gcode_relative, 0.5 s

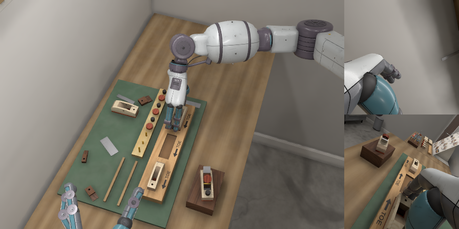R 632 -273 70, -4 2 -100, -9 100 2, 96, tips 22 2 153, 29 120 156, 6 117 155. L 610 221 429, 33 -93 17, -94 -34 1, 119, tips 22 14 152, 30 -130 154, 6 -130 154. Base. Camera 369 444 1130, 22 -54 -81, -92 -38 1

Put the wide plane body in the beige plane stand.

T1 G91 G1 X0.0 Y-0.1 Z-3.0 A0.3 B-0.5 C0.0 S81.3
